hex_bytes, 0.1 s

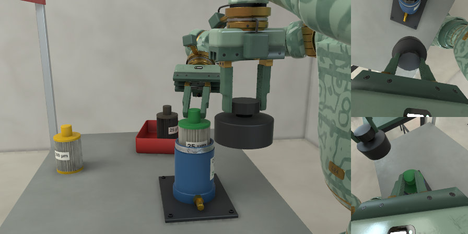R 40 185 704, -14 61 -78, -98 0 17, 26. L 113 131 549, 1 100 -2, 98 0 22, 50. Base. Camera 386, 0 27 96, 100 1 0

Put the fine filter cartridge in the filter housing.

78A7FD859800800800D9B800800800800800800A86800800800
